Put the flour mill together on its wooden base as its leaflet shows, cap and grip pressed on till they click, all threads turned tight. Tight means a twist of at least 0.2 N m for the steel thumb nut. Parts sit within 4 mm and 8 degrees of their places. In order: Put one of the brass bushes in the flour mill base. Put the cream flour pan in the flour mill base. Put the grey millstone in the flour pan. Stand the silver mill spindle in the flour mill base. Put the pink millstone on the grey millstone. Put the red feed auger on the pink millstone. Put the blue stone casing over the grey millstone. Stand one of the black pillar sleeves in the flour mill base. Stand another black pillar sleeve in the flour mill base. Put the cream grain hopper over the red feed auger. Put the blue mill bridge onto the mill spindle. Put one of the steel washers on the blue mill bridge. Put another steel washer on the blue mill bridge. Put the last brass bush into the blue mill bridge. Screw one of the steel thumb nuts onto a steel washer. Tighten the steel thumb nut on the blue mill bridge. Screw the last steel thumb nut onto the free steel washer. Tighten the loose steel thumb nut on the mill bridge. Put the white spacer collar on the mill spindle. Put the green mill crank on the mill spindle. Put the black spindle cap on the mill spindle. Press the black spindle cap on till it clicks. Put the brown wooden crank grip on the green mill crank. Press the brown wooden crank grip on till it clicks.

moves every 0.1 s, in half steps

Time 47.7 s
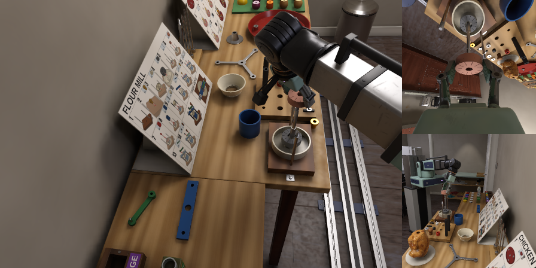C549 R545636390534591523443501582057e541586357

R499516502502498501500
R500520500
R500522500
R500532500
R500548500
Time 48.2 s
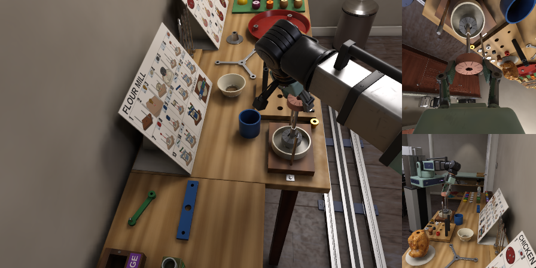C549 R545640390533591524442500581057e541590356

R500566500
R500580500
R498584499
R498582499
R501564498
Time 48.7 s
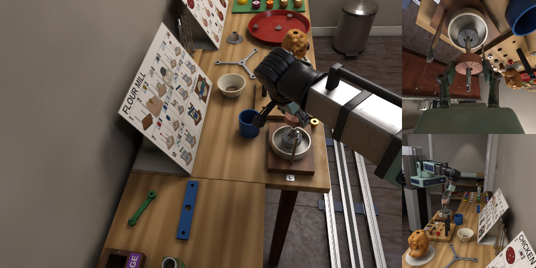C549 R545656390534591524442500581057e541603356

R500546500
R500530500
R500522500
R500512500
R500506500
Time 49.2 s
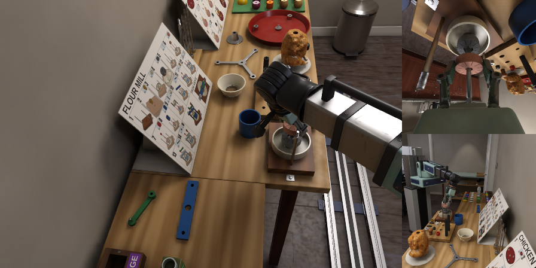C549 R545664390533591524442500581057e541610356

hold
hold
hold
R500516500
R500534500
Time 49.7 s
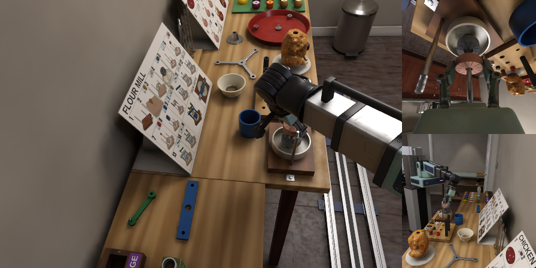C549 R545666390533591524442500581057e541610357

R500548500499500502500
R500546500
R501532498
hold
R500504500
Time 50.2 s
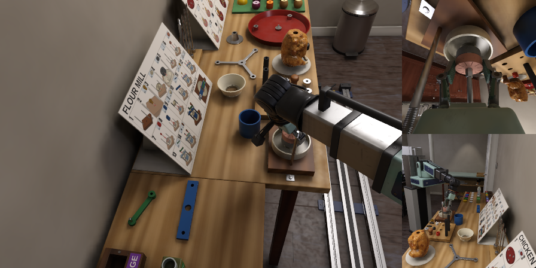C549 R545673390533591524442499581057e541617357

hold
hold
R500502500500500500513
hold
hold
R500500500
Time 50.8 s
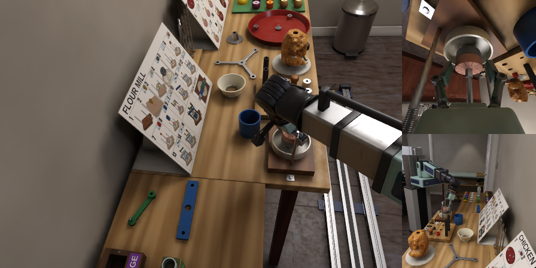C549 R545673390533591524442500581070e541617357

hold
hold
R500484500
R500458500
R499422502498502501500
R500394506496506505500
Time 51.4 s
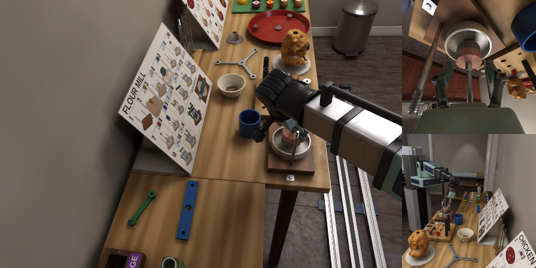C549 R545667390533592524442500581070e541612357

R502376515494510509500
R503370528492514512500
R506376545489518516500
R509388567488524520500
R511414588487528524500
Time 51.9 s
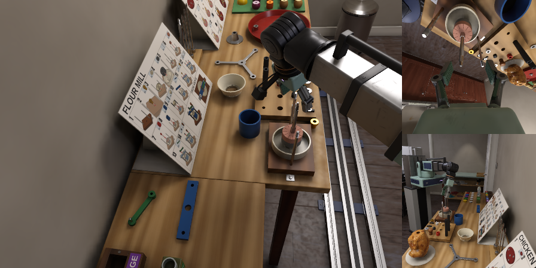C549 R546641397526595515451500587070e545589367

R513444605486532527500
R512478617488534530500
R513508622487534532500
R514532624489534532500
R514552622492532531500
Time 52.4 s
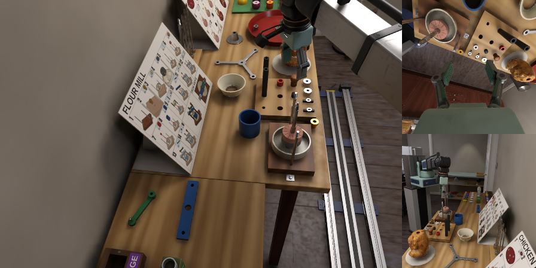C549 R549636421506600501473500596070e555582397

R513564620496532530500
R511574613496530530500
R512582609498530531500
R511588603498528531500
R511594598500528529500
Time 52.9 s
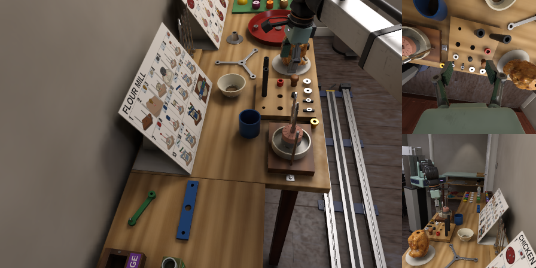C549 R551652445484599499496500600070e567596422

R509600589501528527500
R508600577503528526500
R507592558504524524500
R505568536504518518500
R502540517501510511500
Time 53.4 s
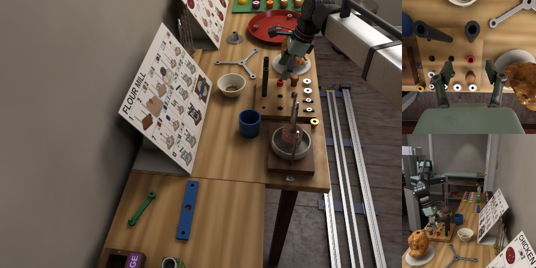C549 R553671460467594504513500599070e577616433

hold
hold
hold
R501518498500500500468
R501538498
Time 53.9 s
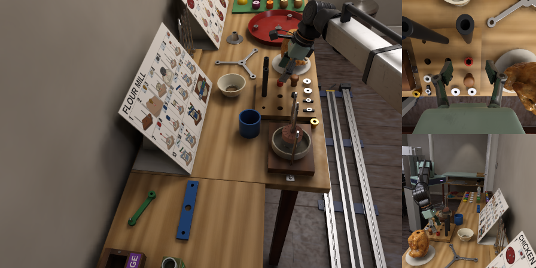C549 R553675461464593505516500599070e578618434

R501554498
R501552498
R501536498
R500518500
hold
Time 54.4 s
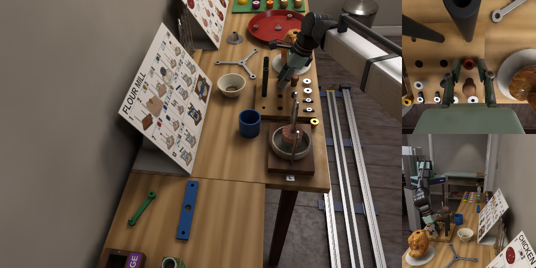C549 R553684461464593505516501599038e578626433

hold
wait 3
R500500500500500500475
hold
hold
hold
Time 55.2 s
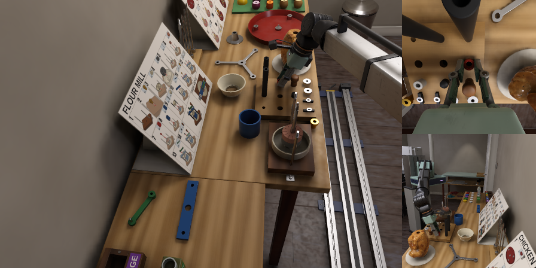C549 R553684461464593505516500599022e578626434

hold
hold
R501486498
R501462496
R500432485
R497408466
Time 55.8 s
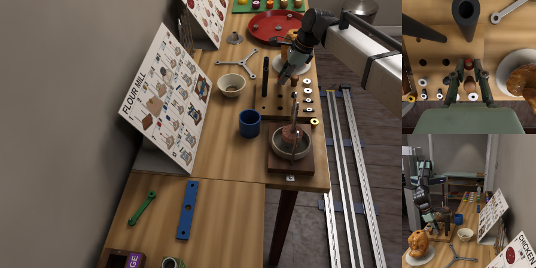C549 R553679460464593505516501599022e578622433

R495396443
R494398422
R494406409
R492414398500500500500
R490420394
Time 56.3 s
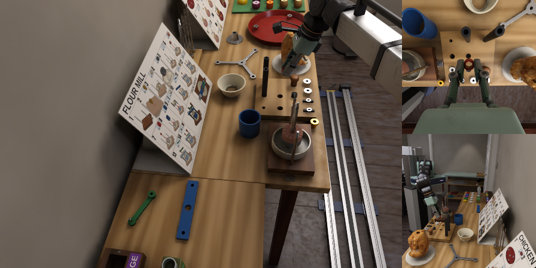C549 R552658445465593506516500599022e577604417

R491426388
R490432385
R493438382
R491442379
R492446378
